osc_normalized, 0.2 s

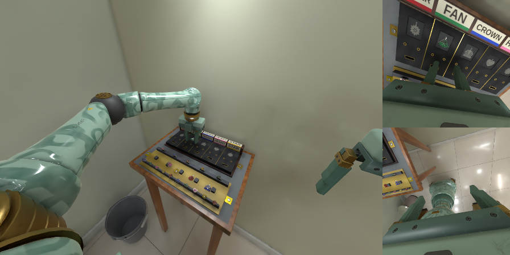R 418 -145 214, 0 0 -100, 0 -100 0, 110. L 588 308 39, 0 0 -100, 17 -99 0, 37. Base. Head 32 34. Camera 173 48 435, 70 45 -55, 54 -84 0

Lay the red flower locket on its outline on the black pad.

[0.000, 0.000, 0.000, 0.000, 0.000, 0.000, -1.00, -0.223, -0.134, -0.001, 0.001, 0.000, 0.180, 0.33, 0.000, 0.000, 0.000, 0.000, 0.000]
